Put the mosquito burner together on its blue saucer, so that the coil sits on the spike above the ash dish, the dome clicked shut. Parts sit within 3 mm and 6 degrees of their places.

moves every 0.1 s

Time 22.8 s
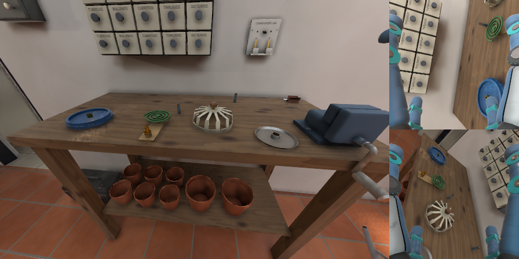C533 R556478299409519537537498593126t500427623i572500623m500572623r428500623e626526241 L406497305569518570558543431126t500573623i573500623m500427623r427500623e381535215 E496532

R500499499 L500499499
B500500497
B501500488
B503500474
L501499501 B504499460
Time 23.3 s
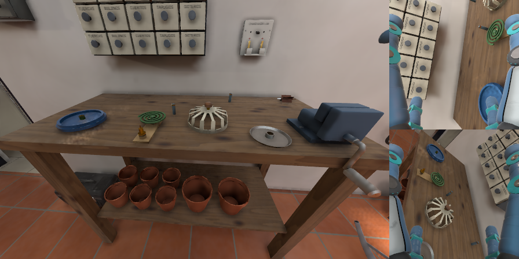C533 R556478298409519537537498593126t500427623i572500623m500572623r428500623e625526243 L406497305569518570558543431126t500573623i573500623m500427623r427500623e381535214 E496532

R501499500 B505499449
R501499500 B506498441
B507497435
L501499500 B508495430
R501499500 B508494427
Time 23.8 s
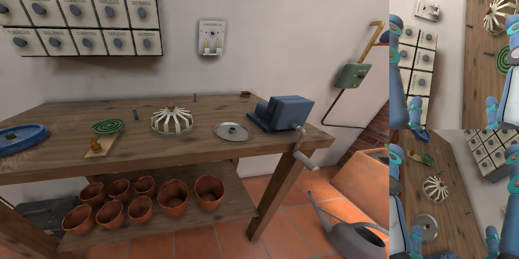C533 R556478298409519537537498593126t500427623i572500623m500572623r428500623e625526245 L407497305570518570558543431126t500573623i573500623m500427623r427500623e381535212 E496532

B508493428
B508491433
B507489439
B507487443
L500498499 B507485447
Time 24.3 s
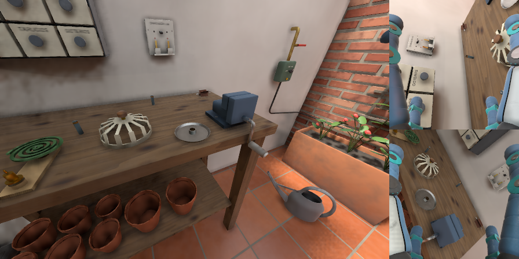C533 R556478298409519537537498593126t500427623i572500623m500572623r428500623e625526244 L407497305570518570558543431126t500573623i573500623m500427623r427500623e381535213 E496532

B506484458
B505483467
L499499498 B505482475
B505481486
R500499501 L500499500
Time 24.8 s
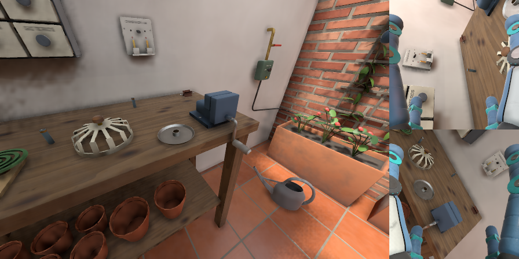C533 R556478298409519537537498593126t500427623i572500623m500572623r428500623e626526241 L407497305569518570558543431126t500573623i573500623m500427623r427500623e381535215 E496532

R499499500
L499498497
hold
hold
hold
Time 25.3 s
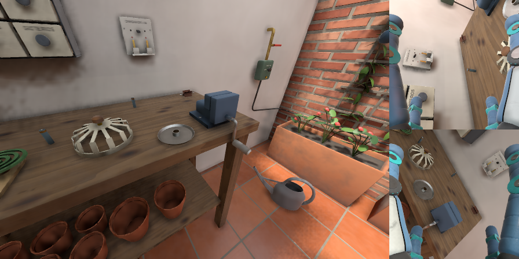C533 R556478299409519537537498593126t500427623i572500623m500572623r428500623e626526241 L406497305569518570558543431126t500573623i573500623m500427623r427500623e381535215 E496532

hold
B500500500 E504499
E522495
E553487
E587479
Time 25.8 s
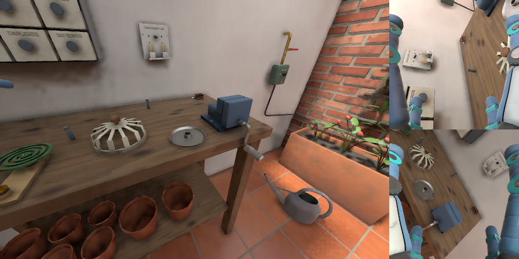C531 R564479290414519548549498587126t500427623i572500623m500572623r428500623e626527225 L417497316578518560549543424126t500573623i573500623m500427623r427500623e380536231 E503530

E613473
L499499499 E625470
E622471
E602475
E569483
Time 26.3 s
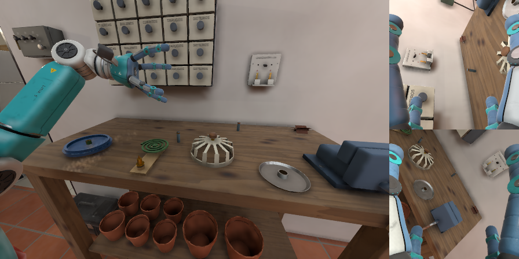C522 R589483240458519589590498543126t500427623i572500623m500572623r428500623e601530151 L484501347598518504496543410126t500573623i573500623m500427623r427500623e404539299 E539521

R500499500
hold
hold
hold
hold
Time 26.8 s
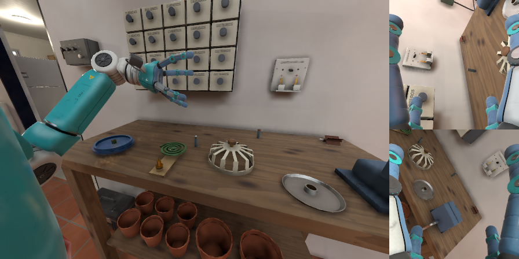C521 R590483233466519592594498535126t500427623i572500623m500572623r428500623e594531143 L494501348598518495488543410126t500573623i573500623m500427623r427500623e410540306 E544520

hold
L500499499499499500500t500499500i499500500m500501500r501500500
L503499498496496501500t500491500i491500500m500509500r509500500
L507500496492493503500t500488500i488500500m500512500r512500500
L511502495490491505500t500489500i489500500m500511500r511500500
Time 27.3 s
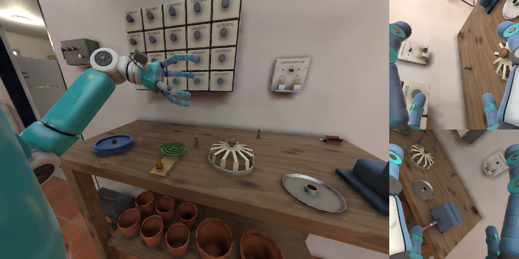C521 R590483233466519592594498535126t500427623i572500623m500572623r428500623e594531143 L496502347598521501494535407112t500563623i563500624m500437624r437500624e410540306 E544520

L514503494488489505500t500492500i489500500m500511500r511500500
L517504492487488505500t500494500i489500500m500511500r511500500
L521504490487487505500t500495500i489500500m500511500r511500500
L525506488486487506500t500495500i489500500m500511500r511500500
L528508488486488506500t500494500i489500500m500511500r511500500e526505509
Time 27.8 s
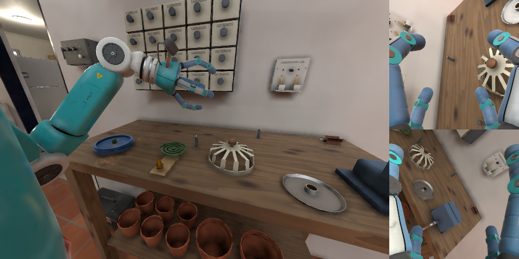C521 R590483233466519592594498535126t500427623i572500623m500572623r428500623e594531143 L508506342593533517514511402087t500553624i547500624m500453624r453500624e413540309 E544520

L530508487486488505500t500492500i489500500m500511500r511500500
L531507487486487505500t500491500i488500500m500512500r512500500
L530508487486487505500t500491500i488500500m500512500r512500500
L530508487486487505500t500491500i487500500m500513500r513500500
L530508487486487506500t500488500i494500500m500506500r506500500e546502504
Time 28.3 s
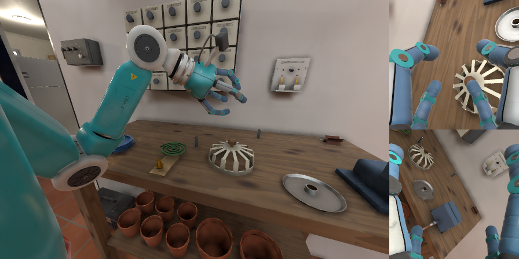C521 R590483233466519592594498535126t500427623i572500623m500572623r428500623e594531143 L524511336583548528537488408056t500539624i530500624m500470624r470500624e433542313 E544520

L530508487486487506500t500487500i494500500m500506500r506500500e548501501
L530509487487487506500i498500499m500502499r502500499e542497502
L530509487487488506500t500491497i483500494m500517494r517500494e534490508
L530510487486488505500t500496500i498500500m500502500r502500500e529485513
L529511488486487505500t500490497i488500496m500512496r512500496e528483513
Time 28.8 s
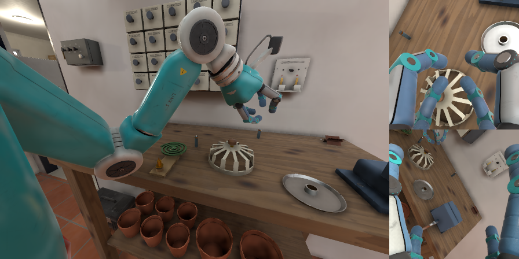C521 R590483233466519592594498535126t500427623i572500623m500572623r428500623e594531143 L541518329570564532560471425032t500525623i520500622m500480622r480500622e455538317 E544520

L529512488487488506500t500481491i479500488m500521488r521500488e528482512
L529512488488489507500t500502501i505500502m500495502r495500502e529480511
L528513488488491509500i513500505e529478510
L528514488489492510500t500511505e529476509
L527516489491493511500m500492502r492500502e528475507
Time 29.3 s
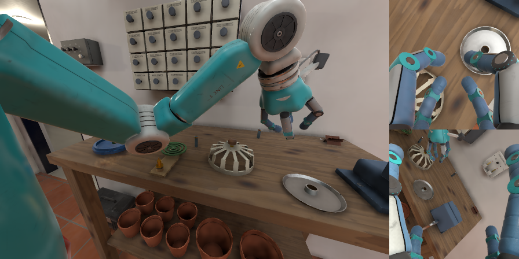C521 R590483233466519592594498535126t500427623i572500623m500572623r428500623e594531143 L557526323552581528578469445034t500525623i523500623m500477623r477500623e471527322 E544520

L526517490491494512500e528475505
L525519490491494512500e527475503
L523521490491494512500e526476500
L520523492491494512500e524477498
L518524494491494512500e523480495
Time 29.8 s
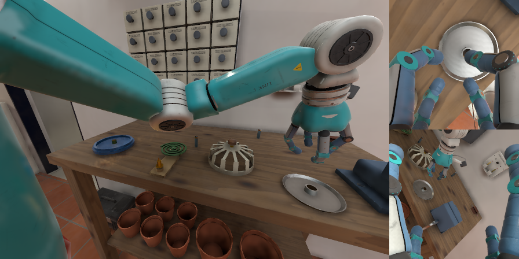C521 R590483233466519592594498535126t500427623i572500623m500572623r428500623e594531143 L569539318528594518589481460037t500525623i525500623m500475623r475500623e486513323 E544520

L514523496492494512500e522486490
L510522497492495512500
L506519498492495511500
L503515499492495510500
L501510499493495509500
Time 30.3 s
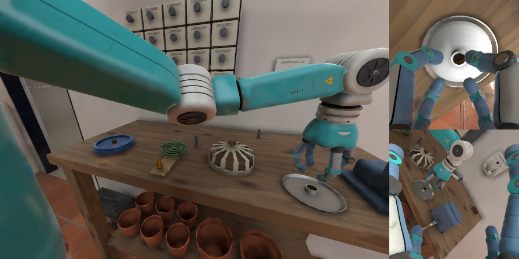C521 R590483233466519592594498535126t500427623i572500623m500572623r428500623e594531143 L573551316506600504596496471037t500525623i525500623m500475623r475500623e497507316 E544520

L500507499494496508500
L500503500
L499500500499499501500
hold
hold
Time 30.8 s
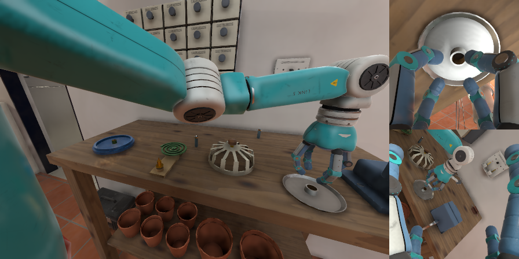C521 R590483233466519592594498535126t500427623i572500623m500572623r428500623e594531143 L573552316500600500597500474037t500525623i525500623m500475623r475500623e501505314 E544520

hold
hold
L500498500
L500497500
hold
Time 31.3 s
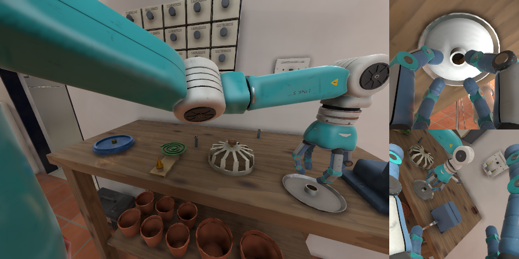C521 R590483233466519592594498535126t500427623i572500623m500572623r428500623e594531143 L573552316500600500597500474037t500525623i525500623m500475623r475500623e501505314 E544520

hold
hold
L498500496
L498503493
L498509494
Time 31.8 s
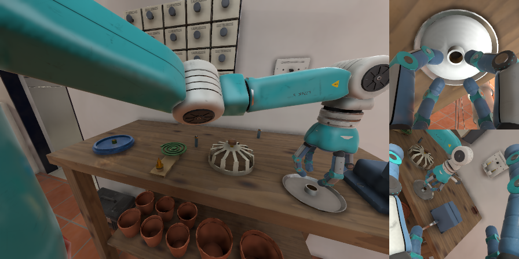C521 R590483233466519592594498535126t500427623i572500623m500572623r428500623e594531143 L572553315500600500597500474037t500525623i525500623m500475623r475500623e501506314 E544520

L499514496
L499517498
L499517499
L499512500
L500507500
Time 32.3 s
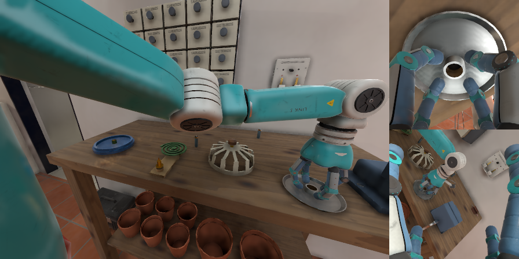C521 R590483233466519592594498535126t500427623i572500623m500572623r428500623e594531143 L572562314500600500597500474037t500525623i525500623m500475623r475500623e500509312 E544520

hold
L499500499
Lt500496500i496500500m500504500r504500500
Lt500488500i488500500m500512500r512500500
Lt500488500i488500500m500512500r512500500
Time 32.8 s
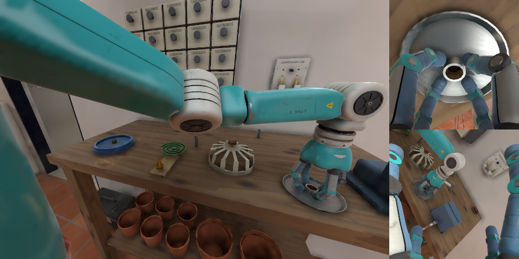C521 R590483233466519592594498535126t500427623i572500623m500572623r428500623e594531143 L572562314500600500597500474024t500518624i519500624m500481624r481500624e500509312 E544520

Lt500498499i496500499m500504499r504500499
Lt500495496i491500494m500509495r508500495
Lt500489492i482500488m500518489r517500489
Lt500490495i485500492m500515492r515500492
Lm500514493r513500493
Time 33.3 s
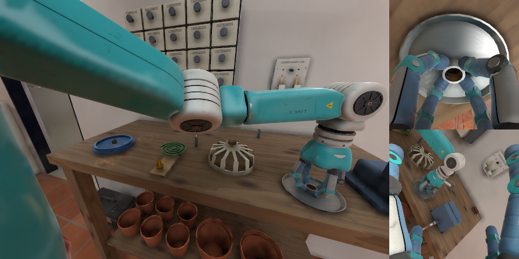C521 R590483233466519592594498535126t500427623i572500623m500572623r428500623e594531143 L572562314500600500597500474019t500516622i517500622m500484622r484500622e500510312 E544520

hold
hold
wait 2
L500497499
hold
hold
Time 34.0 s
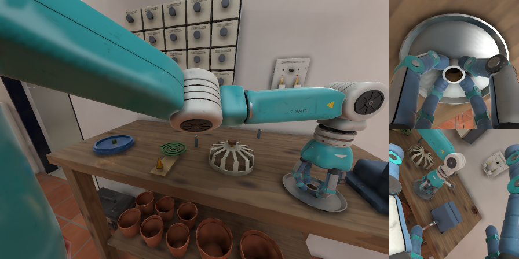C521 R590483233466519592594498535126t500427623i572500623m500572623r428500623e594531143 L572562314500600500597500474019t500516622i517500622m500484622r484500622e500509312 E544520

hold
L499492499
L498483499
L495472501
L491464503t500491495i485501492m500515492r514501492
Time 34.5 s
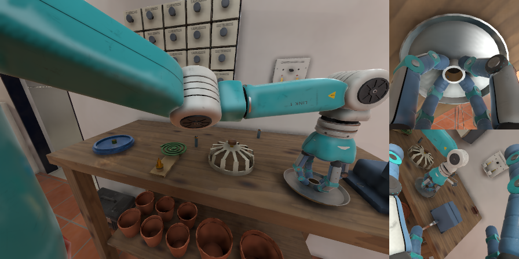C521 R590483233466519592594498535126t500427623i572500623m500572623r428500623e594531143 L571556314500600500597500474019t500516622i517500622m500484622r484500622e499508314 E544520

L482460507t500489494i483501491m500517490r517501491e487489522
L471461511t500487493i481501489m500519488r519501489e477484533
L460469515i480501489m500520488r520501489e466481540
L453479517r519501489e458480541
L449489518500500501500i480501489r519501489e452480538
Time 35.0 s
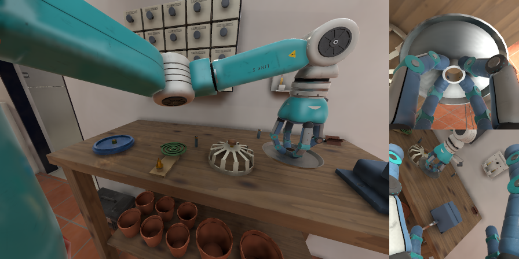C521 R590483233466519592594498535126t500427623i572500623m500572623r428500623e594531143 L555538321501600500597499474018t500516622i516500622m500484622r484500622e484499332 E544520

L448495519e448480533
L448498519e448487525
L448499519
R499499499 L448499519
L448499519
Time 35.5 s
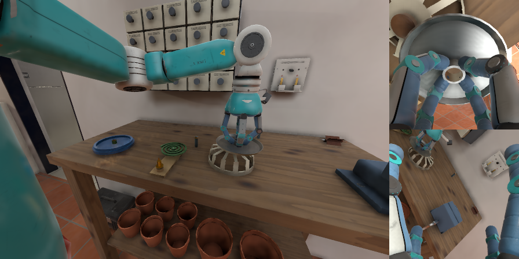C521 R590483233466519592594498535126t500427623i572500623m500572623r428500623e594531143 L526537331501600501597500474018t500516622i516500622m500484622r484500622e456493345 E544520

L448499519
L449499519
L449499519
L449499519
L449498519499500500500i480501489r519501489
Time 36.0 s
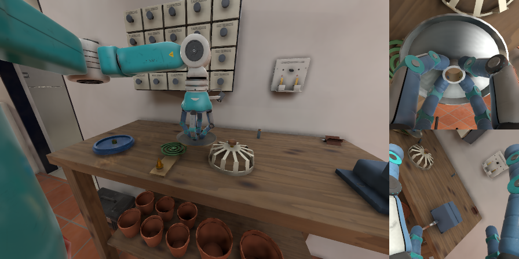C521 R590483233466519592594498535126t500427623i572500623m500572623r428500623e594531143 L498538342500600501597500474018t500516622i516500622m500484622r484500622e426488345 E544520

L449498519i480501489r519501489
L449499519i480501489r519501489e453481483
L449499519i480501489r519501489
L449499519i480501489r519501489
L449498519i480502489r519502489
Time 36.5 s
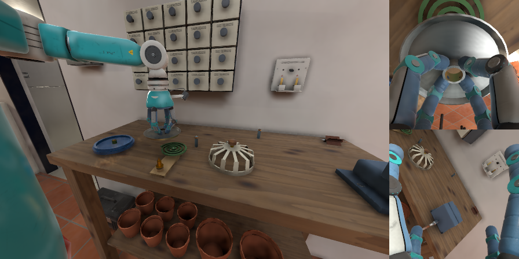C521 R590483233466519592594498535126t500427623i572500623m500572623r428500623e594531143 L470538353500600500597500474018t500516622i516500622m500484622r484500622e401474335 E544520

L449498519i480502489r519502489
L449499519i480502489r519502489
L449499519i480502489r519502489
L449499519i480502489r519502489
L449500519i480502489m501519489r519502489
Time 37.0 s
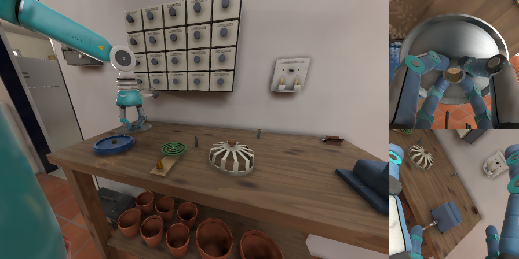C521 R590483233466519592594498535126t500427623i572500623m500572623r428500623e594531143 L442538364500600500596500474018t500516622i516500622m500484622r484500622e391453323 E544520

L449502519i480502489m501519489r519502489
L451507518i480502489m501519489r519502489
L454513517i480502489m501519489r519502489
L463520513i480502489m501519489r519502489
L474525509i480502489m501519489r519502489
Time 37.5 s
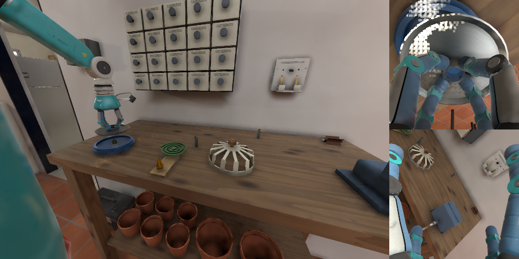C521 R590483233466519592594498535126t500427623i572500623m500572623r428500623e594531143 L417544373500600500597500474018t500516622i516500622m500484622r484500622e390449320 E544520

L486522505i480502489m501519489r519502489
L494516502i480502489m501519489r519502489
L499508500i480502489m501519489r519502489
Li480502489m501519489r519502489
L500499499i480502489m501519489r519502489
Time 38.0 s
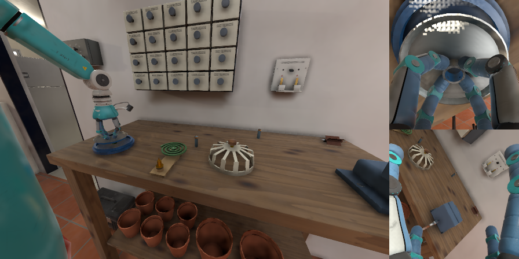C521 R590483233466519592594498535126t500427623i572500623m500572623r428500623e594531143 L413552375500600500596500474018t500516622i516500622m500484622r484500622e390454322 E544520

Li480502489m501519489r519502489
Li480502489m501519489r519502489
L501500502i480502489m501519489r519502489
L502501505i480502489m501519489r519503489
L502502504i480503489m501519489r519503489
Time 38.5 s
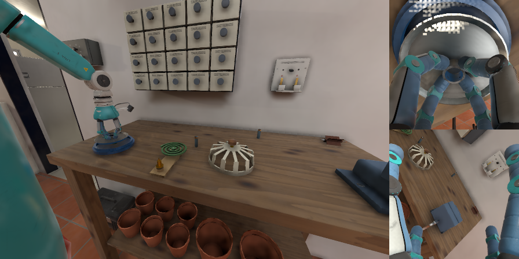C521 R590483233466519592594498535126t500427623i572500623m500572623r428500623e594531143 L414553376500600500596500474018t500516622i516500622m500484622r484500622e390456323 E544520

L501502502i480503489m501519489r519503489
L500502501i480503489m501519489r519503489
L500503500i480503489m501519489r519503489
L500505500i480503489m501519489r519503489
L500506500i480503489m501519489r519503489
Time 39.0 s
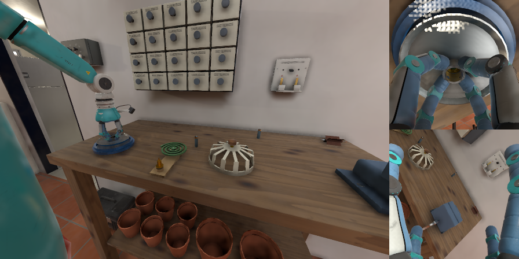C521 R590483233466519592594498535126t500427623i572500623m500572623r428500623e594531143 L414555376500600500596500474018t500516622i516500622m500484622r484500622e390458324 E544520

L500505499t500486492i480503488m501519489r519503489
L500505499i480503488m501519489r519503489
L500504499i480503489m501519489r519503489
L499502500i480503489m501519489r519503489
L499500500i480503489m501519489r519503489
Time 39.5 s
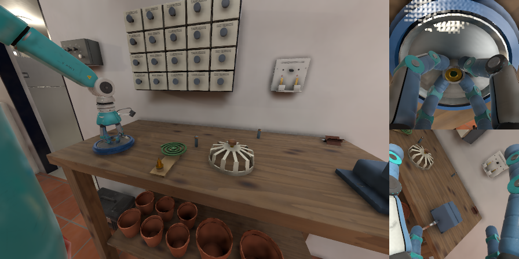C521 R590483233466519592594498535126t500427623i572500623m500572623r428500623e594531143 L414558376500600500596500474018t500516622i516500622m500484622r484500622e389461324 E544520

Li480503489m501519489r519503489
Li480503489m501519489r519503489
Li480503489m501519489r519503489
Li480503489m501519489r519503489
Li480503489m501519489r519503489
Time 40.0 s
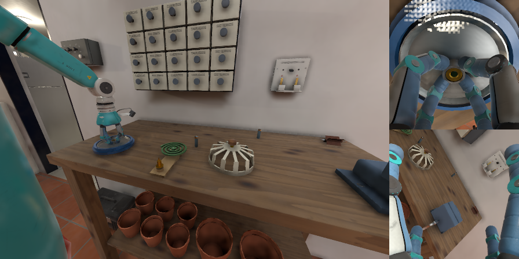C521 R590483233466519592594498535126t500427623i572500623m500572623r428500623e594531143 L414558376500600500596500474018t500515622i516500622m500484622r484500622e389461324 E544520

Li480503489m501519489r519503489
L500499500i480503489m501519489r519503489
Li480503489m501519489r519503489
Li480503489m501519489r519503489
Li480503489m501519489r519503489
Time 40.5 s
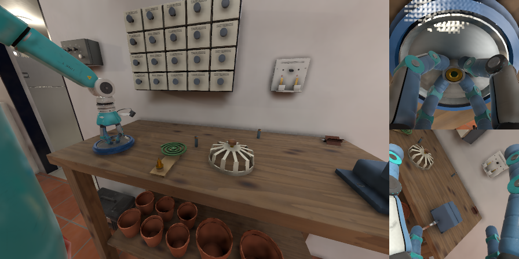C521 R590483233466519592594498535126t500427623i572500623m500572623r428500623e594531143 L414558376500600500596500474018t500515622i516500622m500484622r484500622e389461324 E544520

Li480503489m501519489r519503489
L500500499t500493496i489502495m501510495r510502495
Lt500501500i499500500m500501500r501500500
Lt500502500i501500500m500499500r499500500
Lt500503500i502500500m500498500r497500500
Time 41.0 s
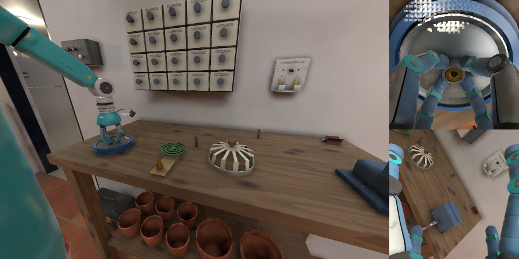C521 R590483233466519592594498535126t500427623i572500623m500572623r428500623e594531143 L414558376500600500596500474021t500517622i518500622m500482622r483500622e389461324 E544520

Lt500503500i503500500m500497500r497500500
hold
Lm500498500
Li502500500m500498500r499500500
L499497500
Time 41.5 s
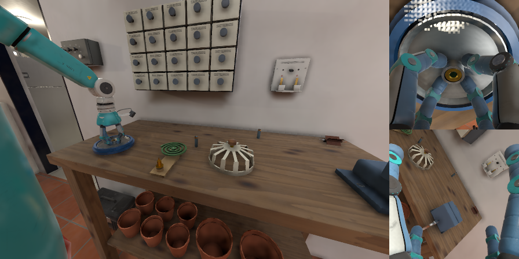C521 R590483233466519592594498535126t500427623i572500623m500572623r428500623e594531143 L414559376500600500596500474027t500520622i520500622m500480622r480500622e389461324 E544520

L499493500i502500500r499500500
L500488500502500500500t500501500m500499500r498500500
L501483499506499501500t500502501i502500501m500498501r498500501
L504480495511499503500t500501501i500500501m500500501r500500501
L509479490515500504500t500495498i492500497m500508497r509500497
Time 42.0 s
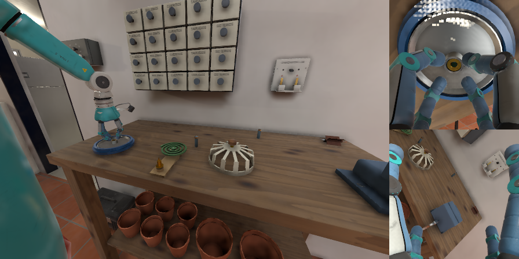C521 R590483233466519592594498535126t500427623i572500623m500572623r428500623e594531143 L415552376498600509597505475030t500522623i523500623m500478623r478500623e390453321 E544520

L516480486517500503500t500499500i498500500m500502500r502500500
L523483482518500502500t500494498i490500496m500510496r510500496
L528487478516500501500t500501502i502500502m500498502r497500502e503485491
L530491477514500499500t500498500i496500499m500504499r505500499
L530494478510500498500t500503501i504500502m500496502r495500502
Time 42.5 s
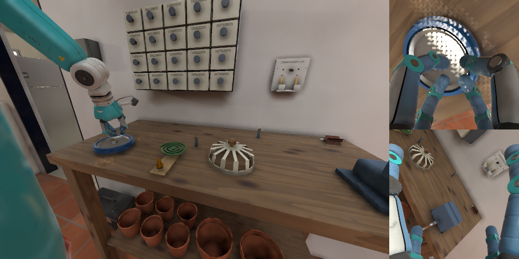C521 R590483233466519592594498535126t500427623i572500623m500572623r428500623e594531143 L428544366495592539596515477021t500518622i517500622m500484622r484500622e392441316 E544520

L529496479502501497500t500502501
L529498480495501496500
L529498479490500496500i502500501m500498501
L530498479488500497500
L530499479488501497500
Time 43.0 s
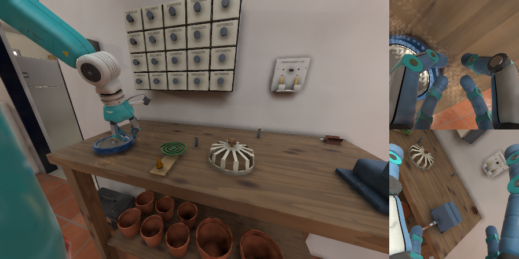C521 R590483233466519592594498535126t500427623i572500623m500572623r428500623e594531143 L444543354501595530597507476026t500520623i520500623m500481623r481500623e391446319 E544520

L529499479489501498500
L529499479490500499500
L530499479491500499500
L530500479492500500500
L528501480493500500500
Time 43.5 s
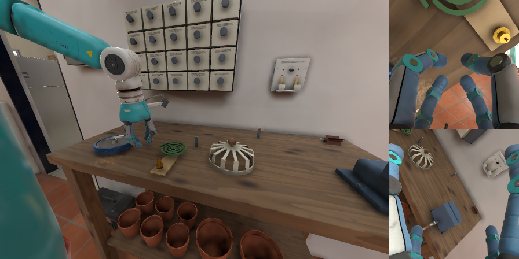C521 R590483233466519592594498535126t500427623i572500623m500572623r428500623e594531143 L461543342503599512597500474026t500520623i520500623m500481623r481500623e392463328 E544520

L525502481494500500500
L521502484495500501500
L518503487496500501500
L513504491497500501500
L508505494496500502500
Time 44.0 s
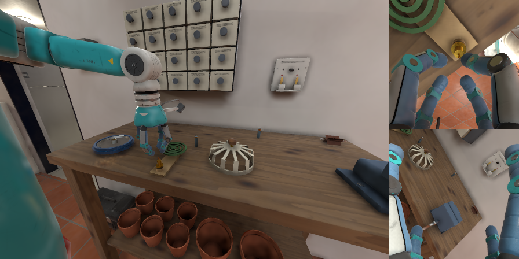C521 R590483233466519592594498535126t500427623i572500623m500572623r428500623e594531143 L472545334501600503597500474026t500520623i520500623m500481623r481500623e400479335 E544520

L504504496
hold
hold
hold
L500506502499500500500
